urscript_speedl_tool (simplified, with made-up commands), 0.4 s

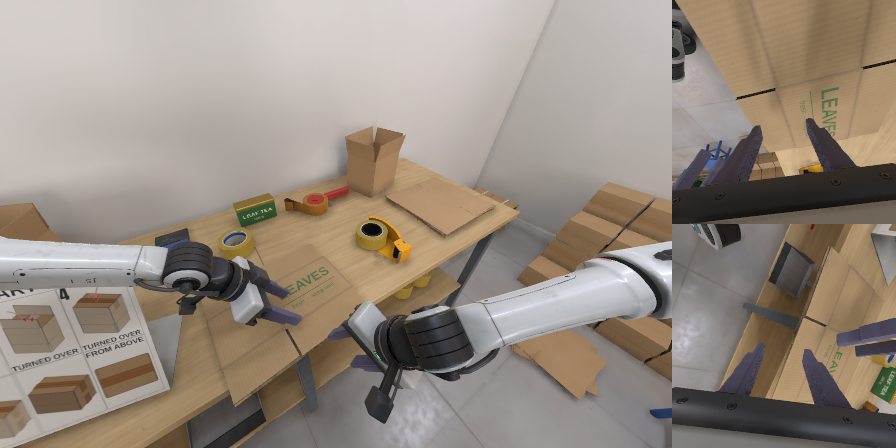R 20 499 206, -39 87 31, -67 -50 55, 60. L -113 494 299, 44 86 26, -51 0 86, 70. Base. Camera 588, 0 63 78, 100 0 0

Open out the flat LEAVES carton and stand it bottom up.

right: speedl(in_tool([0.000, 0.000, 0.000, 0.00, 0.00, 0.00]), a=5)
right: rq_move(136)
left: speedl(in_tool([-0.001, 0.000, 0.002, 0.00, 0.00, 0.00]), a=5)
left: rq_move(116)
set_base([0.140, 0.008, 0.234])
